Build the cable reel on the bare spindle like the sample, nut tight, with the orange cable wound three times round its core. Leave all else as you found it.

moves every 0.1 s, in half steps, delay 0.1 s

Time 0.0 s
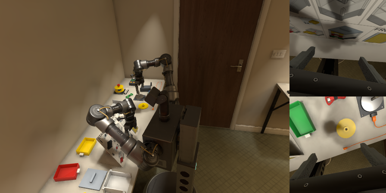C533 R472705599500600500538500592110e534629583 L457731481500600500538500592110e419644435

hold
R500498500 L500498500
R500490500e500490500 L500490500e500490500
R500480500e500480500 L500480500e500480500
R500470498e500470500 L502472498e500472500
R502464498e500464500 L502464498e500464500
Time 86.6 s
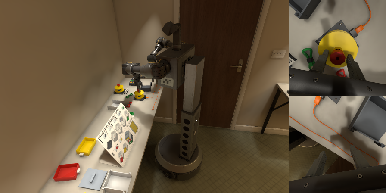C533 R510730677500600500443500582060e536629723 L464740654500600500552500415045e449648601

L500500498500388500500e500500500
L500500500500386500500e500502498
L500498500500386500500e500500500
L502500500500386500500e500498498
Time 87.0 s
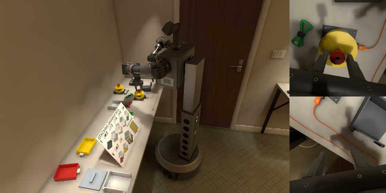C533 R510730677500600500443500582060e536629723 L464740654500600500598500478045e449648601

L502500500500386500500e502506500
L500500500500386500500
L500500498500408500500
L498500498500452500500
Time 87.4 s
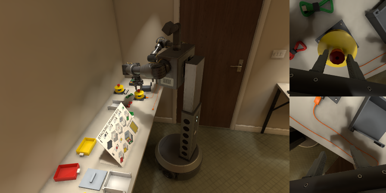C533 R510730677500600500443500582060e536629723 L464740654500600500583500555045e449650601

L500500500500486500460
L500500500500500500460
L502500500500502500460
L500500500500500500465
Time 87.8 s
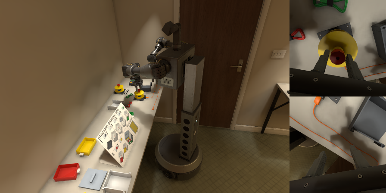C533 R510730677500600500443500582060e536629723 L464740654500600500570501572035e449651600

hold
hold
L500500500500524500500e498488502
L500500500500566500500
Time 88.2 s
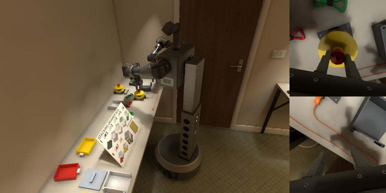C533 R510730677500600500443500582060e536629723 L464740654500600500571501571034e449651600

L500498500500574500500
L502498500500544500500
hold
hold
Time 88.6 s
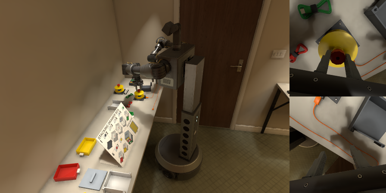C533 R510730677500600500443500582060e536629723 L464740654500600500592501540034e449648601

L502498500500544500500
L502498500500588500500e500474506
L502498500500608500500
L502498500500608500500
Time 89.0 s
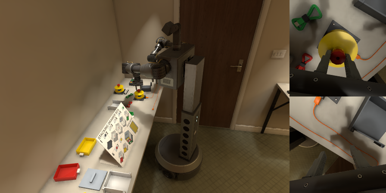C533 R510730677500600500443500582060e536629723 L463740654500600500600500502034e449646601

L502498500500608500500e504468512
L502498500500610500500
L502498500500610500500
L502498500500610500500
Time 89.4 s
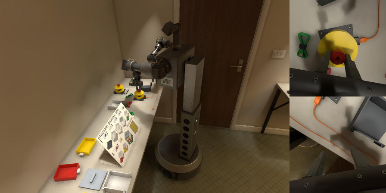C533 R510730677500600500443500582060e536629723 L463740654500600500573501431034e450640603

L504498500500612500500
L504498500500610500500
L504498500498610500500e506492504
L504498500498610500500
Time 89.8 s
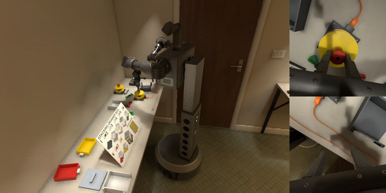C533 R510730677500600500443500582060e536629723 L463740654500600500503500400034e451635605

L504498500500612500500e500500498
L504498498500612500500e498504498
L504498498500610500500
L504498498500610500500e500498500
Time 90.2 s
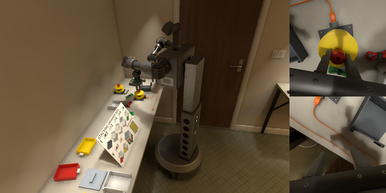C533 R510730677500600500443500582060e536629723 L463740654500600500432500427034e451635606

L502498498500610500500e498506500
L502498498500608500500e498504498
L502498498500610500500e500502502
L502498498500610500500e500500500
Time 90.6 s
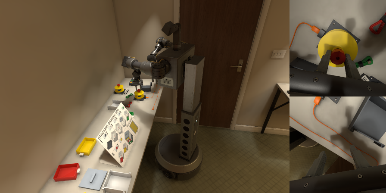C533 R510730677500600500443500582060e536629723 L463741655500600500400500496034e451635606

L502498498500610500500e500500502
L502498498500610500500e502496504
L502498498500610500500e500500500
L502498498500610500500e498506500
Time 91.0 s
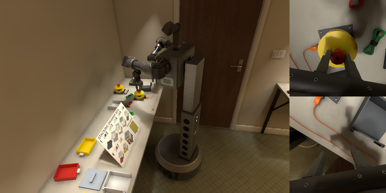C533 R510730677500600500443500582060e536629723 L464741654500600500426500567034e452634606

L500498498500610500500
L500498498500610500500
L500498498500610500500
L500498500500604500500
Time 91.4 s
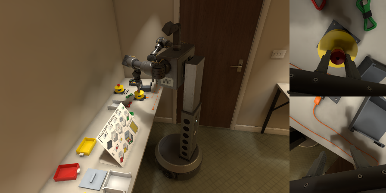C533 R510730677500600500443500582060e536629723 L464741654500600500494500600034e452633607

L500498500500568500500
hold
L500498500500504500500
hold
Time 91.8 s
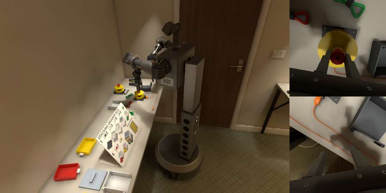C533 R510730677500600500443500582060e536629723 L464741654500600500534500594034e455629609

hold
hold
hold
L500496500
hold
hold
L500496500500500500511
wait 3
